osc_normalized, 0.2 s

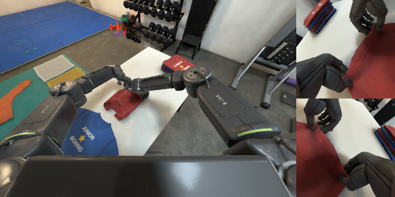R 525 47 15, -23 8 -97, 91 -32 -25, 6, tips 14 32 103, 18 51 105, 3 51 104, -11 47 102, -23 48 92. L 618 160 15, -12 21 -97, -49 84 25, 8, tips 14 -32 103, 18 -52 105, 3 -52 105, -11 -48 103, -23 -49 92. Base. Head 0 57. Camera 124 0 622, 55 0 -84, 0 -100 0

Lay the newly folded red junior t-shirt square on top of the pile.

[-0.004, 0.002, 0.000, 0.002, 0.004, 0.000, 1.00, 0.000, 0.000, 0.000, 0.000, 0.000, 0.000, 0.000, 0.000, 0.000, 0.000, 0.000, 0.000, 0.000, 0.000, 0.000, 0.000, 0.003, 0.000, 0.006, 0.004, 0.000, 0.99, 0.000, 0.000, 0.000, 0.000, 0.000, 0.000, 0.000, 0.000, 0.000, 0.000, 0.000, 0.000, 0.000, 0.000, 0.000, 0.000, 0.000, 0.000, 0.000, 0.000]
